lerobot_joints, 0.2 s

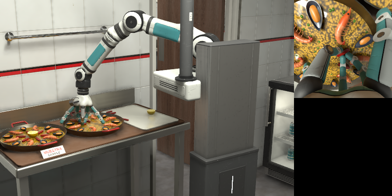R joints -39 66 72 7 40 53, 546 428 43, -3 8 -100, 95 -32 -5, 13, tips 0 -14 146, 105 -35 135, 9 12 146, -9 12 146, -106 -34 135. Torso joints 889. Base. Camera -1373 1090 705, 85 -46 -26, -48 -88 0
{"j1.pos": -39.5, "j2.pos": 66.3, "j3.pos": 72.1, "j4.pos": 7.2, "j5.pos": 40.0, "j6.pos": 52.9, "grip.pos": 8, "thumb_x.pos": 0.0, "thumb_y.pos": -13.7, "thumb_z.pos": 146.5, "index_x.pos": 105.4, "index_y.pos": -34.6, "index_z.pos": 134.9, "middle_x.pos": 8.7, "middle_y.pos": 12.3, "middle_z.pos": 145.9, "ring_x.pos": -9.2, "ring_y.pos": 12.0, "ring_z.pos": 146.4, "little_x.pos": -105.8, "little_y.pos": -34.5, "little_z.pos": 135.1, "t1.pos": 889.0, "forward.pos": 0.0, "left.pos": 0.0, "turn_left.pos": 0.0}

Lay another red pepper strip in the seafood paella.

{"j1.pos": -39.5, "j2.pos": 66.3, "j3.pos": 72.2, "j4.pos": 7.2, "j5.pos": 39.9, "j6.pos": 52.9, "grip.pos": 8, "thumb_x.pos": 0.0, "thumb_y.pos": -14.7, "thumb_z.pos": 146.5, "index_x.pos": 105.2, "index_y.pos": -34.4, "index_z.pos": 135.1, "middle_x.pos": 8.7, "middle_y.pos": 12.3, "middle_z.pos": 146.9, "ring_x.pos": -9.2, "ring_y.pos": 13.0, "ring_z.pos": 146.4, "little_x.pos": -105.8, "little_y.pos": -34.4, "little_z.pos": 135.2, "t1.pos": 889.1, "forward.pos": 0.0, "left.pos": 0.0, "turn_left.pos": 0.0}
